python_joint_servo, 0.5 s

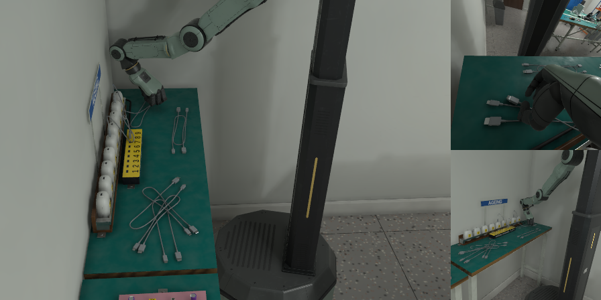R joints 13 38 38 -7 -106 -164, 555 -171 21, 4 -30 -95, -91 39 -16, 5, tips 22 39 129, 24 74 131, 8 53 89, -13 48 80. Torso joints 755. Base. Camera -9 1732 1114, 11 -82 -56, -99 -16 4
arm.servo_j([0.224, 0.662, 0.665, -0.125, -1.856, -2.863])
arm.gripper.move(0.005)
arm.move_thumb(0.022, 0.039, 0.129)
arm.move_index(0.024, 0.074, 0.131)
arm.move_middle(0.008, 0.053, 0.089)
arm.move_ring(-0.013, 0.048, 0.080)
torso.move(0.755)
base.move(0.000, 0.000, 0.000)

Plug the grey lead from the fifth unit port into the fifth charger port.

arm.servo_j([0.233, 0.759, 0.401, -0.130, -1.690, -2.855])
arm.move_index(0.024, 0.074, 0.130)
